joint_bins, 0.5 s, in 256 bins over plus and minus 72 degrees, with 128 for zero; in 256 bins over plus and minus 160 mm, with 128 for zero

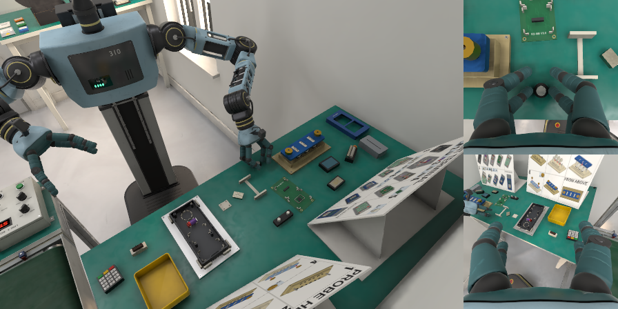R joints 32 69 -17 136 -106 56 -68, 479 -156 260, 65 56 -51, 60 -79 -11, 112, tips 19 -66 131, 19 66 131, -19 66 131, -19 -66 131. L joints 18 68 -30 117 42 -68 141, 508 350 28, 53 10 -84, 17 -98 -1, 26, tips 19 21 131, 19 -21 131, -19 -21 131, -19 21 131. Torso joints 689. Base. Camera 1044 27 741, -63 26 -73, 44 90 -6

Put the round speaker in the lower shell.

128 128 128 128 128 128 128 255 128 128 128 128 128 128 128 128 128 128 128 128 128 128 128 128 128 128 128 12 128 118 126 128 141 125 128 140 125 128 116 125 128 128 128 128
